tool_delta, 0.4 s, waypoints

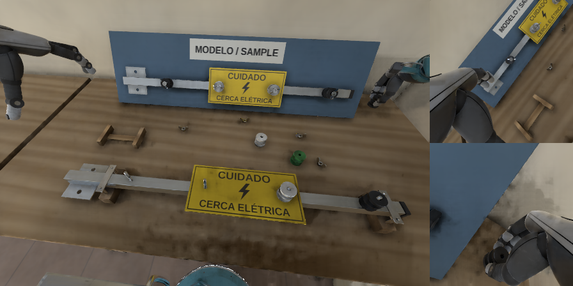R 533 348 465, 0 100 0, 38 0 93, 23, tips 15 27 124, 21 65 125, 4 66 125. L -305 201 287, 0 100 -1, -36 -1 -93, 96, tips 15 33 110, 21 -126 110, 4 -126 112. Base. Head 6 51. Camera 413, 0 78 63, 100 0 0

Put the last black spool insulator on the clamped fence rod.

R550437430500499483485t502520495i499489497m501493498 L500500500500500499500t499500500i500500500m500500500 B500500500 E501500
